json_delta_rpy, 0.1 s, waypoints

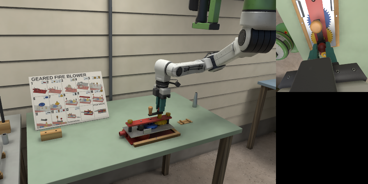R 645 219 147, 0 1 -100, 100 0 0, 23. Base. Camera -240 815 609, 84 -43 -33, -45 -89 4

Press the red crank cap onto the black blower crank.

{"arm": {"position": {"x": -0.5, "y": -0.1, "z": -1.3}, "rotation": {"roll": -0.5, "pitch": 0.0, "yaw": -0.1}, "grip": 0.33}, "base": {"forward": -0.4, "left": -0.7, "turn_left": 0.0}}
